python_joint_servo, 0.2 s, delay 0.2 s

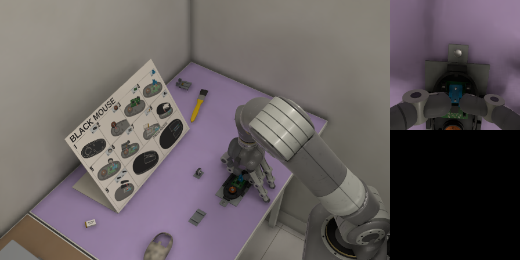R joints -24 35 -66 133 40 48 105, 383 -215 22, 3 -2 -100, -95 31 -3, 8, tips 0 -16 156, 30 97 176, 0 15 159, -30 108 170. Torso joints 676. Base. Camera 285 685 1220, 19 -65 -74, -96 -28 0
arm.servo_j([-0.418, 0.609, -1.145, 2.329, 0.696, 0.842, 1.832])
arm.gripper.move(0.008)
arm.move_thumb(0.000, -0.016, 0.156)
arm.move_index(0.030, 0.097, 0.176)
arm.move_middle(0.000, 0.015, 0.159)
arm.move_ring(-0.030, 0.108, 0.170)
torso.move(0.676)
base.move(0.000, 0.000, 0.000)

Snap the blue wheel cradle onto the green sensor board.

arm.servo_j([-0.430, 0.602, -1.160, 2.332, 0.680, 0.850, 1.839])
arm.gripper.move(0.000)
arm.move_thumb(0.000, -0.012, 0.156)
arm.move_middle(0.000, 0.007, 0.156)
arm.move_ring(-0.030, 0.108, 0.171)
